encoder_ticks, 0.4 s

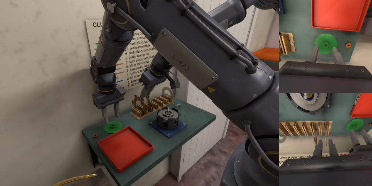R joints -48 59 0 77 133 -42 -117, 513 196 129, 49 12 -86, -24 97 0, 17. L joints 18 42 5 80 -28 56 10, 536 350 50, 0 0 -100, -15 99 -1, 41. Torso joints 471. Base. Camera 19 495 408, 79 -43 -43, -49 -87 -4
1507,2715,2051,2920,3565,1570,720,17,2255,2524,2107,2962,1733,2683,2157,41,471,0,0,2048

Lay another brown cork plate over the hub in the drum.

1517,2750,2047,2899,3554,1585,730,17,2255,2524,2107,2962,1733,2683,2157,41,471,0,0,2048
